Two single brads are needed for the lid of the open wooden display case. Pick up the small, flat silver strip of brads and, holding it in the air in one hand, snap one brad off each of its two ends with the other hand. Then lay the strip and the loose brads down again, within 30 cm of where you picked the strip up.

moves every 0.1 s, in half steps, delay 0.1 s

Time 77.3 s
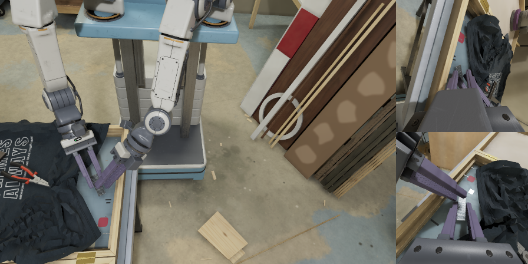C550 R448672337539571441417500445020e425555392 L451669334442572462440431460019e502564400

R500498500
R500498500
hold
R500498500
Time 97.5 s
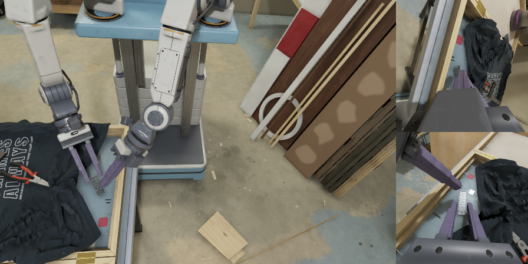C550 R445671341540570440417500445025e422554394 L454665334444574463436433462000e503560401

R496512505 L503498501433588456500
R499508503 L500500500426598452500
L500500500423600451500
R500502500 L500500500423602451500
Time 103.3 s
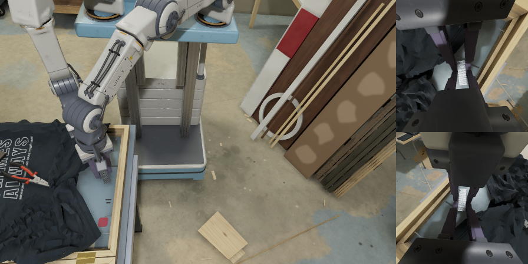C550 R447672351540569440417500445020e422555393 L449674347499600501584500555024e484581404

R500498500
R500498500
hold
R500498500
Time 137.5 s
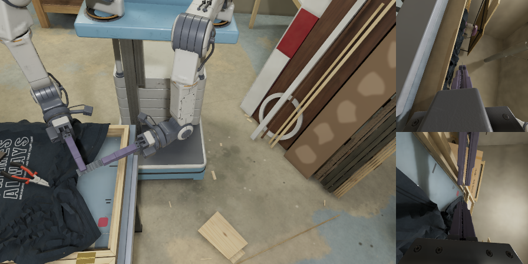C550 R441659340554534423520406472000e408564393 L451659347418500443519406472005e506586395

hold
hold
hold
L500500500500502500495
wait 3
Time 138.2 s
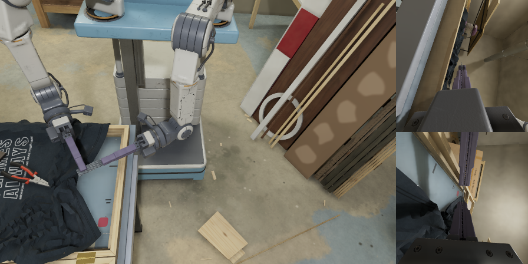C550 R441659340553534423520406472000e408564393 L450659347418500443519406472000e506586395

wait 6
L501500502506502494500
L501500502512506485500
L500500500515510479500
L500500500518512475500
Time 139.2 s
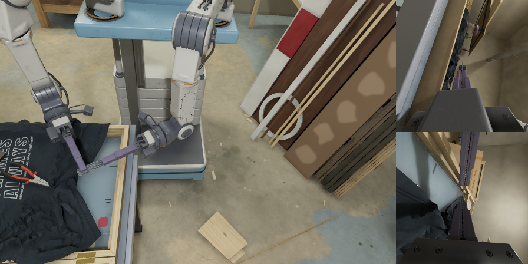C550 R441659340554534423520406472000e408564393 L451659347417504444516406469000e506584395

L501500502518512472500
L501500502518512472500
L502500503518510475500
L504500502515510479500
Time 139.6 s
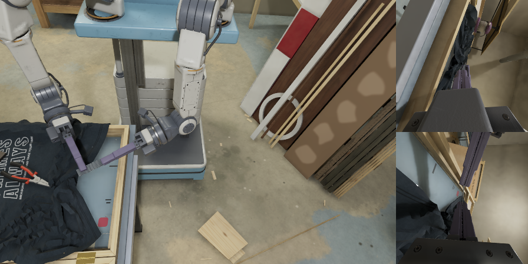C550 R441659340554534423520406472000e408564393 L451659347416523451499409459000e508573396

L504500502509506485500
L504500502506504491500
hold
hold
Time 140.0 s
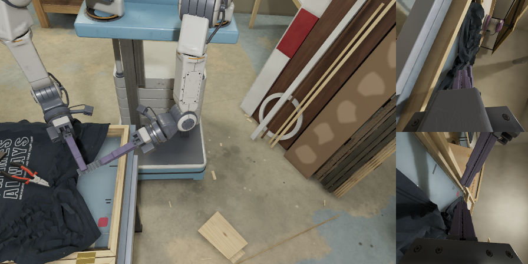C550 R441659340554534423520406472000e408564393 L451659347417534457488413453000e509567397

hold
L504500502504502495500
L504500502506504491500
L505500504509506488500
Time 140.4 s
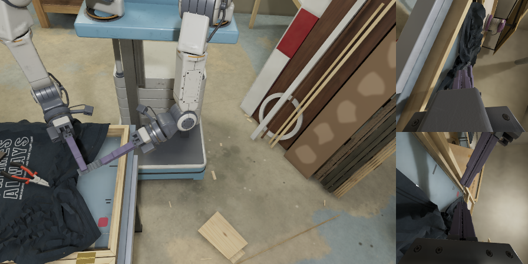C550 R441659340554534423520406472000e408564393 L451659348417537458486414452000e509567398

L505500504509506488500
L508500505509506488500
L508500505507504489500
hold
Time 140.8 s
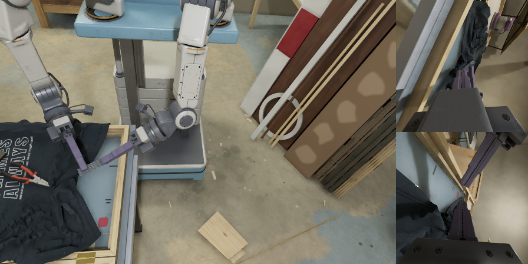C550 R442659340554534423520406472000e408564393 L451659348418544463478417448000e509563399

L507500503502502496500
hold
hold
hold
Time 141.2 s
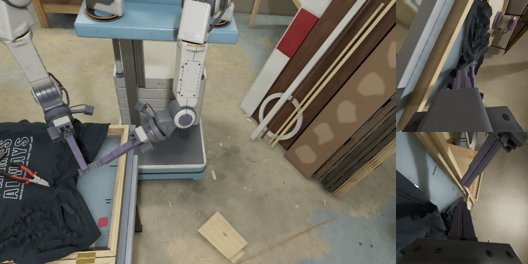C550 R442659340554534423520406472000e408564393 L452659348419547464476418447000e509562399

L501500502499498506500
L500500500495496510500
L497500499488492519500
L497500499482488525500
L499500498479486531500
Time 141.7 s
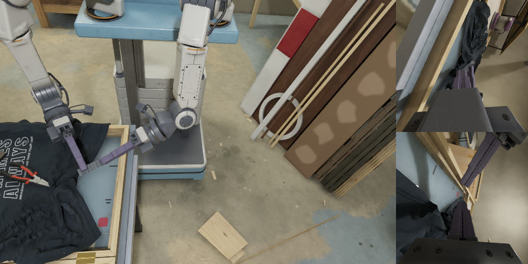C550 R441659340554534423520406472000e408564393 L451659348418542461481416449000e509564398

L499500498476484534500
L500500500476484534500
L500500500478486532500
L502498499481488526500
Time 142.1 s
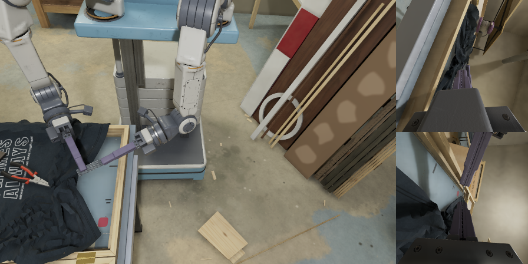C550 R441659340554534423520406472000e408564393 L451659348416520450502408460000e508575396

L502498499485492518500
hold
hold
hold
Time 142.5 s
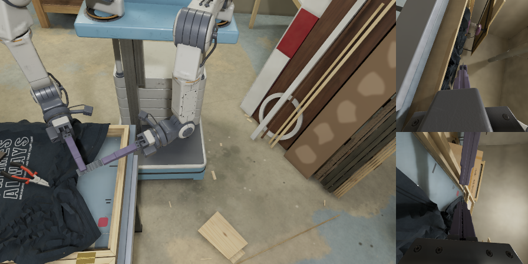C550 R441659340554534423520406472000e408564393 L451659347417505444515406469000e507583395

hold
L500500500500500500510
L500500500500500500507
hold
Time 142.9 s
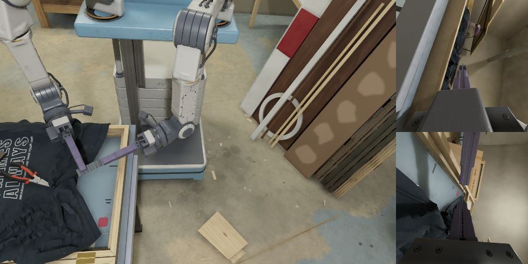C550 R441659340554534423520406472000e408564393 L451659347417505444516406469010e507584395

hold
hold
hold
hold
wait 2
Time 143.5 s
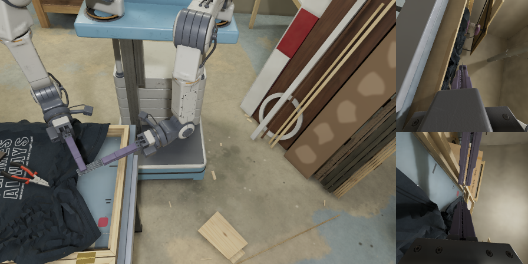C550 R441659340554534423520406472000e408564393 L451659347417505444516406469004e507584395

L501500502498498504500
L501500502496498505500
L500500500497498507500
L499500498496498505500
hold
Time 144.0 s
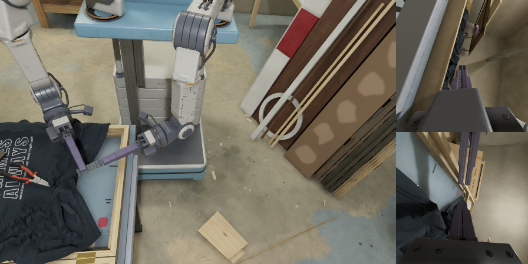C550 R441659340554534423520406472000e408564393 L451659348418502443518406471004e506585395

L497500499
hold
hold
hold
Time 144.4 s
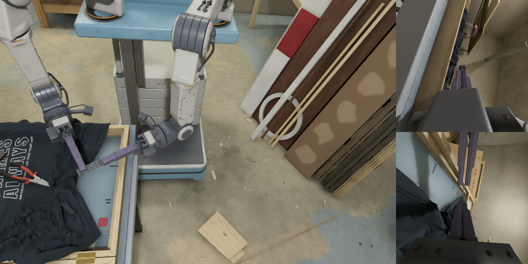C550 R441659340554534423520406472000e408564393 L451659347418500443519406472004e506586395

L500498500500500500495
hold
L500500500
hold
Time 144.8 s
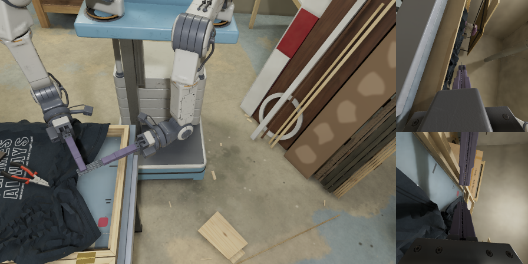C550 R441659340554534423520406472000e408564393 L451659347418500443519406472000e506586395

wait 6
L500500500496500498500
L499500498491500494500
L499500498484500489500
L499500498481502484500
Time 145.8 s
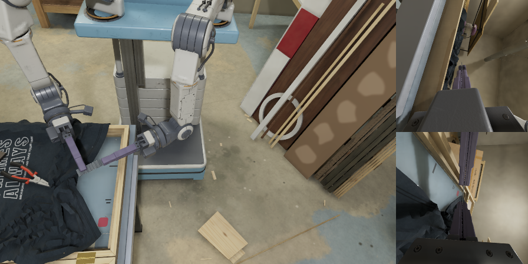C550 R441659340553534423520406472000e408564393 L451659347418500443517405475000e506586395

L497500499477502481500
L498500501477502481500
L498500501481500484500
L500500500484500486500
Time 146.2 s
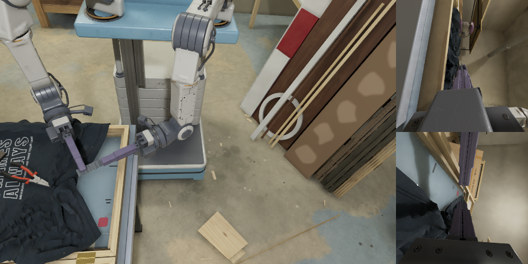C550 R441659340553534423520406472000e408564393 L451659347418501443507401488000e506586395

L499500498490500492500
hold
hold
hold
L501500502
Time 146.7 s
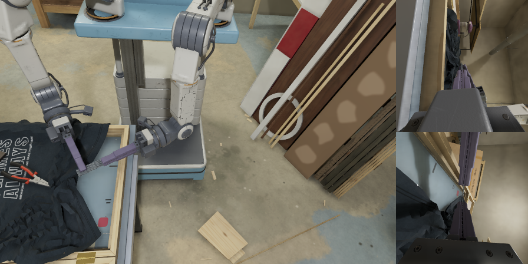C550 R441659340553534423520406472000e408564393 L451659347418502443503400493000e506585395

hold
L502500503
L504500502
L505500504
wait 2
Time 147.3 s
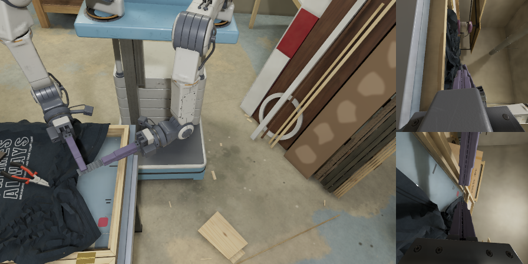C550 R441659340554534423520406472000e408564393 L451659347418502443503400493000e506585395

L504500502
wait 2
R496498498505502504500 L503500501497500499500
R496498498510502508500 L503500501496500498500
R496498498517502513500 L503500501495500496500
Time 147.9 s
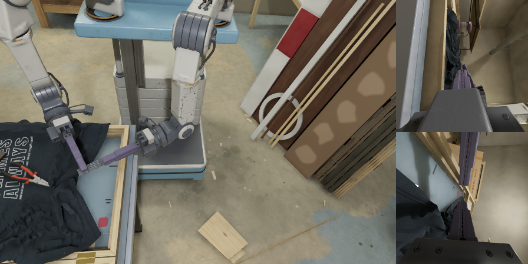C550 R441659340554536423521407471000e408564393 L451659348418501443503400494000e506585395

R496500498524500516500 L501502502495500496500
R496500498528500518500 L501502502495500496500
R497500499529500520500 L501502502495500496500
R497500499526502519500 L501500502495502496500
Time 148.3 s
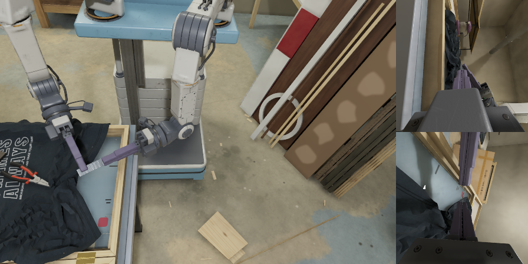C550 R441659340550550429529413459000e412556395 L451659347418501443501400496000e506585395

R497498499524502516500 L501500502495502496500
R497498499516502511500
R496498498511502507500
hold
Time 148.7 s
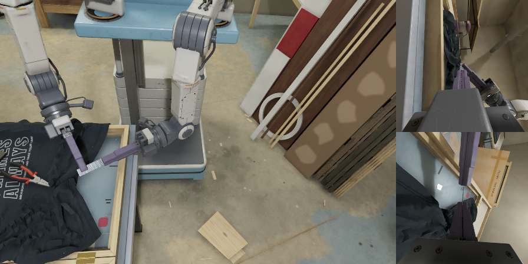C550 R441659340545563436536422449000e416548398 L451659347418501443499400499000e506585395

hold
hold
hold
R499498498496500498500 L501502502504500502500
R499498498489500493500 L500502500509500506500
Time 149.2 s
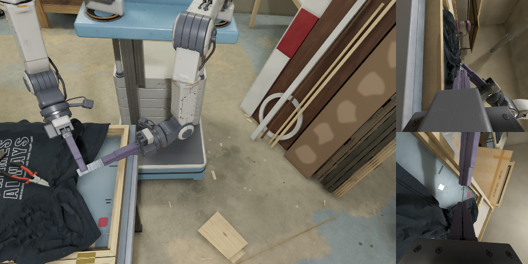C550 R441659340544564437537423448000e417547398 L451659347417502444499400499000e506585395

R499500498483500487500 L498502501517500513500
R499498498476502484500 L497502499522498517500
R498498501472502482500 L498500501526498519500
R500498500471500480500 L500500500527498521500
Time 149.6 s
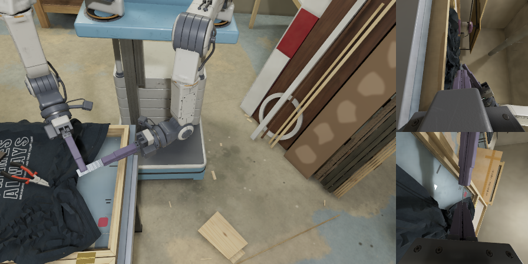C550 R441659340548554431531416456000e414552397 L451659347418501443507401489000e506586395

R500498500475500482500 L500500500524500520500
R500498500479500485500 L500500500521500515500
R500498500485500488500 L500500500515500512500
R500498500490500492500 L500500500509500506510
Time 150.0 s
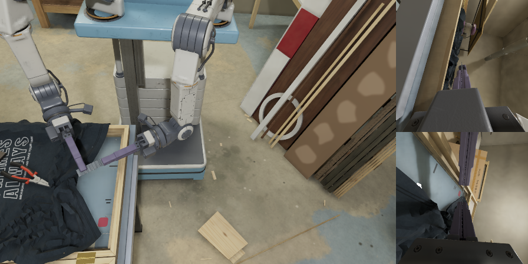C550 R441659340553538424522407469000e409561394 L451659347418500443517405475000e506586395

L500500500505500504507
hold
hold
hold
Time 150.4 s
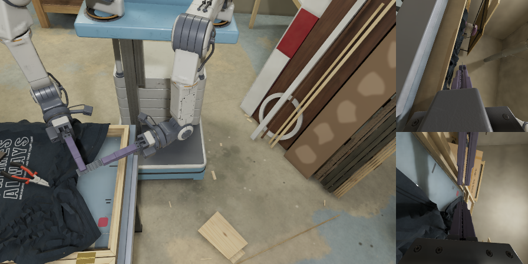C550 R441659340554534423520406472000e408564393 L451659347418500443520406472004e506587395

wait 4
L499498498
hold
hold
hold
L500500500500500500495
hold
hold
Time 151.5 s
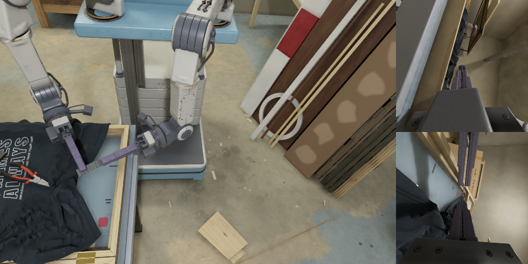C550 R441659340554534423520406472000e408564393 L451659347418500443520406472000e506586395

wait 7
L501500502496500498500
L505500504492500495500
L508500505488500491500
L510500508485500488500
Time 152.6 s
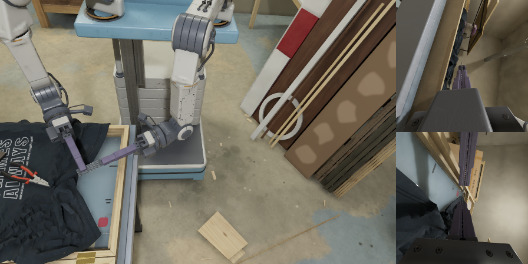C550 R441659340554534423520406472000e408564393 L451659347418500443519405474000e506586395

L512500509483500487500
L512500509484500489500
L515500509488500491500
L515502509490500492500
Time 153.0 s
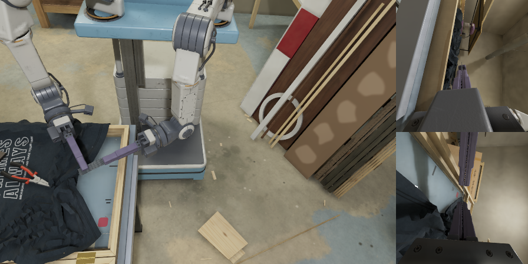C550 R442659340555534423519406473001e408564393 L452658348418500443513403482001e506586395

L514500508
hold
hold
hold
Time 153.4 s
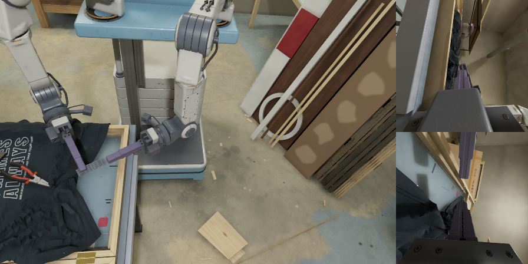C550 R441659340554534423519406472000e408564393 L454659349418500443510402485000e508586395

hold
L500500500
hold
R500500500505504492500
